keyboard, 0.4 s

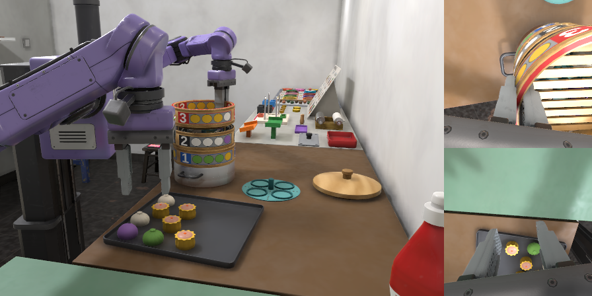R -119 212 545, 0 100 0, -100 0 -4, 50. L 0 197 1200, 0 100 0, -57 0 -82, 11. Base. Camera 1303, 0 27 96, 100 0 0

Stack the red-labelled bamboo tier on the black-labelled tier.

L> f13 x11
